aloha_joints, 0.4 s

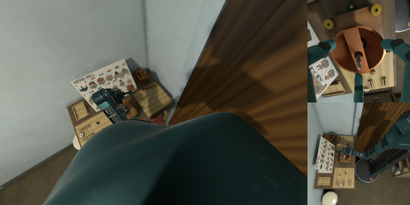R joints -6 14 118 -30 -102 -145, 461 -10 998, -1 1 -100, -73 69 1, 90, tips 0 -53 153, 46 26 153, -46 27 152. Torso joints 768. Base. Camera 82 -35 1642, 38 -25 -89, -55 -84 0
[-0.112, 0.243, 2.063, -0.522, -1.787, -2.523, 0.61, 0.000, -0.053, 0.153, 0.046, 0.026, 0.153, -0.046, 0.027, 0.152, 0.768, 0.000, 0.000, 0.000]

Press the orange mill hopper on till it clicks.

[-0.143, 0.272, 2.004, -0.666, -1.871, -2.327, 0.61, 0.000, -0.053, 0.153, 0.046, 0.027, 0.153, -0.047, 0.026, 0.152, 0.768, 0.000, 0.000, 0.000]
